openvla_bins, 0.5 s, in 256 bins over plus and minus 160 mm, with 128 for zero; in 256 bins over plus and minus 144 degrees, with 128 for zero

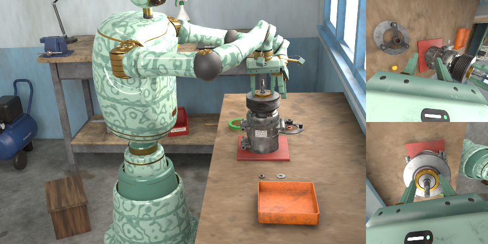R 287 -111 1612, 6 92 39, -100 5 5, 56. L 397 -114 1784, 1 95 -31, -37 -28 -89, 44. Base. Camera 797, -7 -91 -40

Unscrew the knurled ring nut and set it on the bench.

129 128 128 124 76 106 106 84 116 119 107 123 133 103 128 128 128
